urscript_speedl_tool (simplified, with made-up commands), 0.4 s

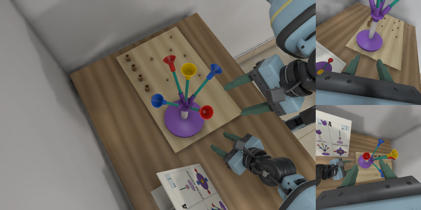R 150 583 257, -61 79 8, -56 -50 66, 62. L 151 869 234, -53 64 55, 72 0 69, 50. Base. Camera 973, -5 92 39, 100 6 0

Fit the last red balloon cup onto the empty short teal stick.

halt
